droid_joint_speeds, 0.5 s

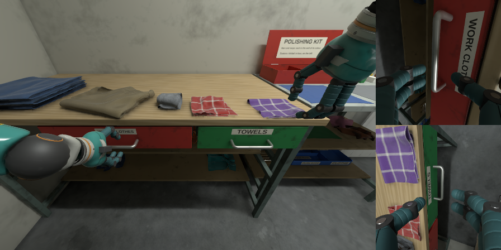R joints 103 76 -108 114 74 -50 -116, 498 -273 920, 37 2 -93, -93 -5 -37, 40, tips 0 -29 145, 12 28 146, -12 28 147. L joints 63 56 -96 101 -5 -54 -68, 541 242 747, 79 0 -61, 61 0 79, 39, tips 0 29 145, 12 -27 146, -12 -28 146. Torso joints 480. Base. Head 0 33. Camera 197 0 1055, 84 0 -54, 0 -100 0

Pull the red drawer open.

[0.00, 0.00, 0.00, 0.00, 0.00, 0.00, 0.00, 0.68, 0.000, 0.000, 0.000, 0.000, 0.000, 0.000, 0.000, 0.000, 0.000, -0.04, -0.07, 0.00, -0.17, -0.05, 0.10, 0.02, 0.83, 0.000, -0.019, -0.004, 0.000, 0.016, -0.002, 0.000, 0.014, -0.002, 0.000, 0.000, 0.000, 0.000, 0.00, 0.00]
